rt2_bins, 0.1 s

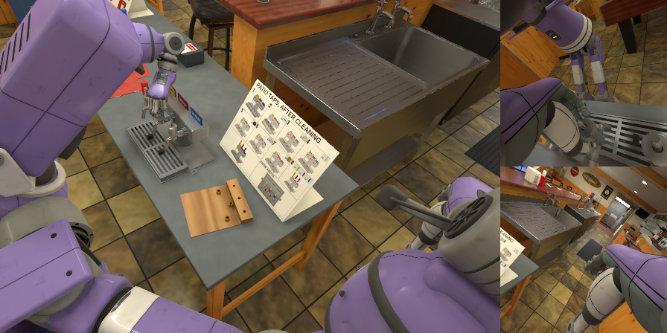R 498 -453 521, 21 7 -97, 97 13 22, 96, tips 15 -12 123, 21 106 124, 4 106 125, -12 107 122. L 466 364 183, -3 3 -100, 76 65 -1, 33, tips 15 -23 124, 24 -71 125, 6 -71 125, -10 -40 66. Base. Camera 147 -443 857, 47 47 -75, 78 -61 10

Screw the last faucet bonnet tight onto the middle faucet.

0 128 128 128 128 128 128 0 128 128 128 128 128 128 128 128 128 128 128 128 128 128 128 128 128 170 167 128 128 128 128 128 128 128 128 128 128 128 128 128 128 128
